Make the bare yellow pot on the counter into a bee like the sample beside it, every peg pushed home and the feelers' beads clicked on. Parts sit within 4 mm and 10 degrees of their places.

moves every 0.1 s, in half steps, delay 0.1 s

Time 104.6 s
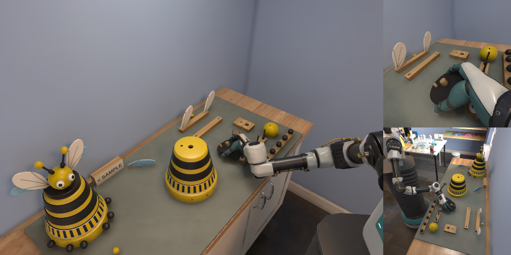C539 R539718480441573535545494589096t515492624i521600625m503611624r486604622l472603603e633674422

R501470497
R499480498
R499490498
hold
hold
Ri498500500r503496501
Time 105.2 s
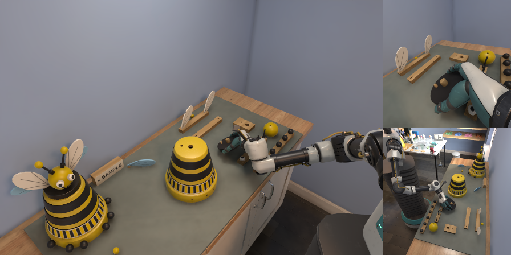C539 R539713480441573535545494589096t515492624i521600625m503611624r486604622l472603603e634670426

hold
hold
R497494504504496494500
R495492509505490487500
R493488512508484479500t499514503i497501500m502485502r502495501
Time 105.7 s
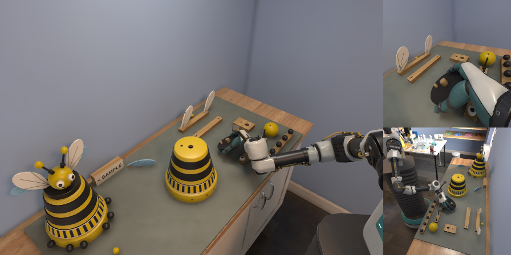C539 R539713481443575534542491590096t515492624i521600625m503611624r487604622l472603603e634669427

R492486511511480472500
R492486511513478472500t499519503i497499500m502481502r502493502l500499501
R494486510513478472500t499521504i498494502m502478503l500495503
R495486509512478470500
R496484506514478469500t499521503i498496501r501496501
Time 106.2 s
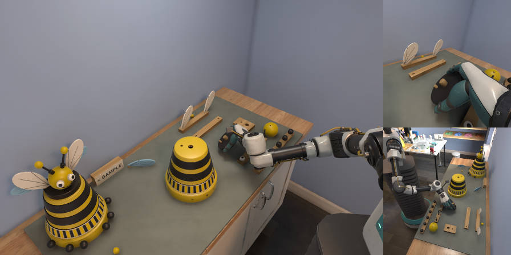C539 R538711483455583533522475594096t515490624i520599626m504610624r487602622l472600605e633667429

R496484506514478469500i498498500m502481502
R497486508512478470500
R497488508512478470500
R499488507515480471500
R498490505514480469500
